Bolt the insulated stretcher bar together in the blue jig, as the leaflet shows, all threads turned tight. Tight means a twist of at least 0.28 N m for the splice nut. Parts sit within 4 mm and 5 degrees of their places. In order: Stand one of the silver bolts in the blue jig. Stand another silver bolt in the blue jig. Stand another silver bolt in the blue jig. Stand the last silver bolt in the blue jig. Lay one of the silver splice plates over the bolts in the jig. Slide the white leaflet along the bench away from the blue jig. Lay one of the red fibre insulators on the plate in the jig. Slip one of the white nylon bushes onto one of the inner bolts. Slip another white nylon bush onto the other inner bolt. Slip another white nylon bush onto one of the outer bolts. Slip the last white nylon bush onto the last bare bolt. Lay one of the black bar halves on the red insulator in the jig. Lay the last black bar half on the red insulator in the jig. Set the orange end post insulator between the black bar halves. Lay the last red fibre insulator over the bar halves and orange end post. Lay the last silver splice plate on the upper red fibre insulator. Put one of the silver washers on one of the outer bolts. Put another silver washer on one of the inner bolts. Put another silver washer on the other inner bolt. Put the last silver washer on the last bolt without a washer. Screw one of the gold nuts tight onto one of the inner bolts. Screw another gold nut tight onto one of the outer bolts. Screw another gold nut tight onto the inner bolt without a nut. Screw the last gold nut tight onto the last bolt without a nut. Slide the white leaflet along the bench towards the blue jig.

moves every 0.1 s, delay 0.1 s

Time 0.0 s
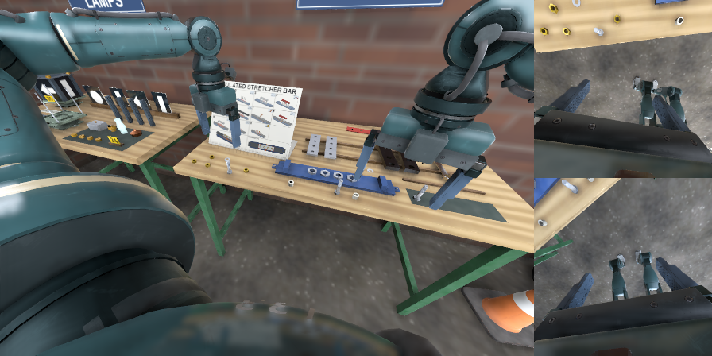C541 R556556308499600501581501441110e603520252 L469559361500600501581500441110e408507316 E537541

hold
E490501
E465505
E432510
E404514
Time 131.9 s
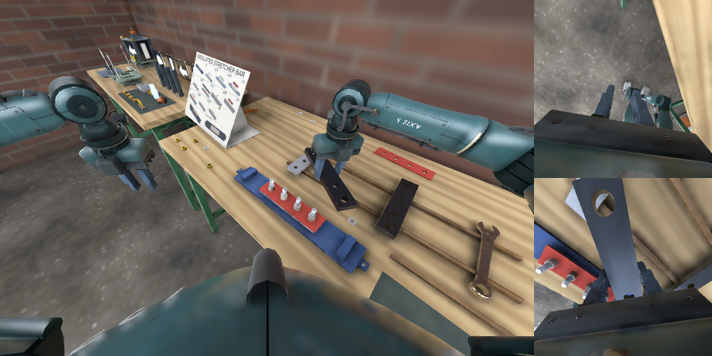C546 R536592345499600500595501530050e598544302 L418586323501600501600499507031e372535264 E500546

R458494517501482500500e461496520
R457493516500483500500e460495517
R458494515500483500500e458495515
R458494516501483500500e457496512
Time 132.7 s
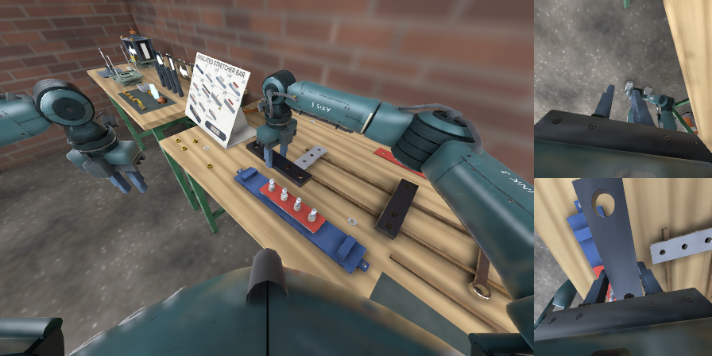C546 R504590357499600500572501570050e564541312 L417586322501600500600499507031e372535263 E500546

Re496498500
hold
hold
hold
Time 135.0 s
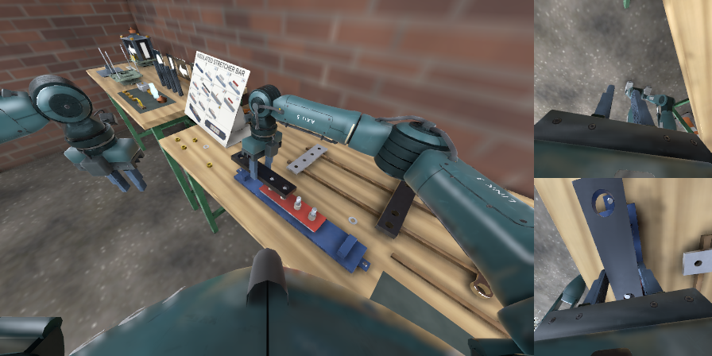C546 R495599349492599493570511571050e562549312 L417585322501600500600499507031e371535263 E500546

R498499500
R498496500
R498496498
R499496497
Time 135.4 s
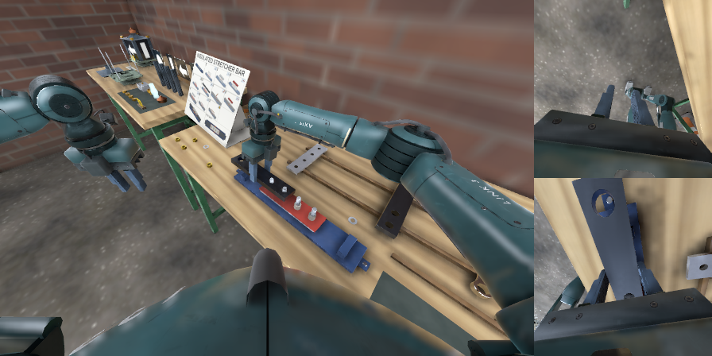C546 R494601350492599493569511571050e561549312 L417585322501600500600499507031e372535263 E500546

R500496497
R502497498
R503497498
R503496500
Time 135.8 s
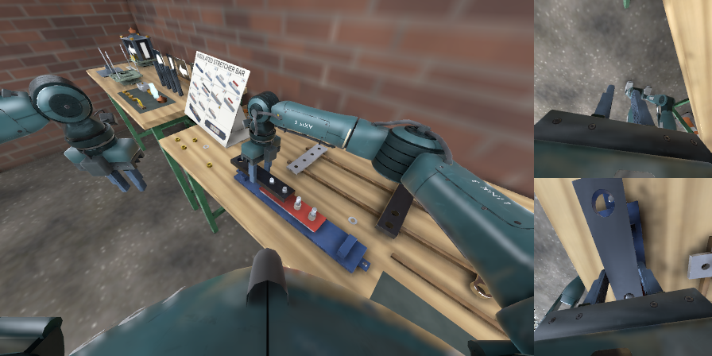C546 R494601349492599493569511571050e562550312 L417585322501600500600499507031e372535263 E500546

R502495501
R501495502
R500496502
R499496501
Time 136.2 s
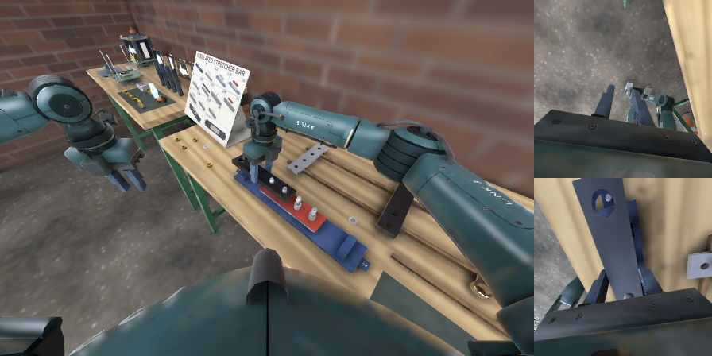C546 R495601349492599493570511571050e562549312 L417585322501600500600499507031e372535263 E500546

R498496501
R497496500
R498495498
R499495497
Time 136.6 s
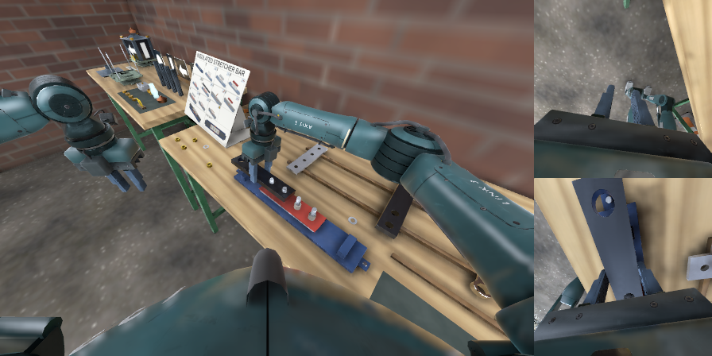C546 R494601349492599493569511571050e561549312 L417585322501600500600499507031e372535263 E500546

R500496497
R501497499502500499500
R502497500503500498500
R502497501503500497500
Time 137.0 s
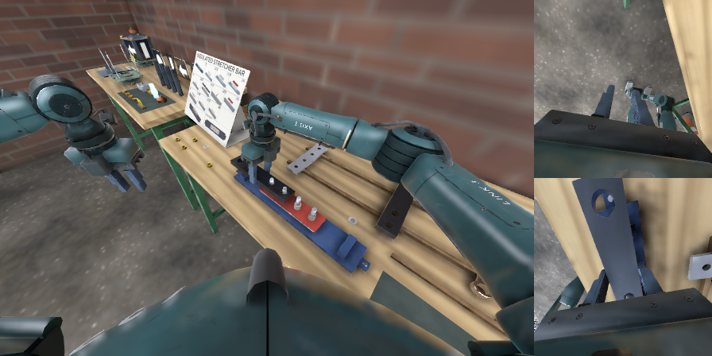C546 R494602349494600495570508571050e562549312 L417585322501600500600499507031e372535263 E500546

R501497500503500497500
hold
hold
hold
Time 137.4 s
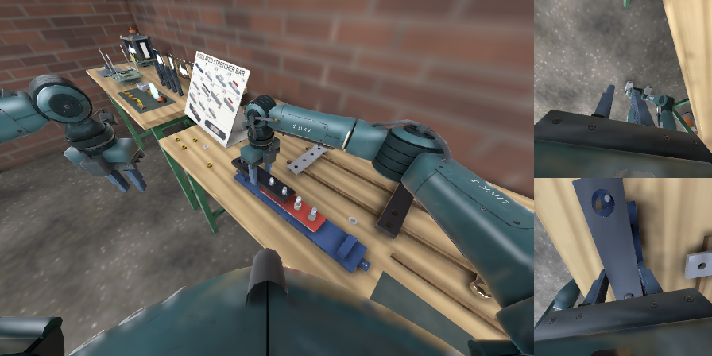C546 R494602349496600498570504572050e561549312 L417585322501600500600499507031e372535263 E500546

R499498500501500498500
R499501500502500496500
R499501499
R500500499
